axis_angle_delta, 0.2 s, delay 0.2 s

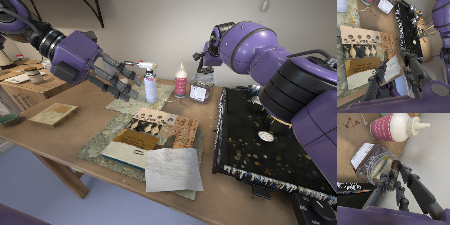R 938 68 188, 65 20 -73, 70 21 68, 25. L 484 249 251, 36 -63 -69, 3 -73 68, 45. Camera 207 28 429, 75 26 -61, 33 -95 0

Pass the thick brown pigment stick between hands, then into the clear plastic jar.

right position: 0.2 0.2 -3.0; rotation: 0.36 -0.93 -0.06 0.7; gripper: 1.9
left position: 0.0 0.0 0.0
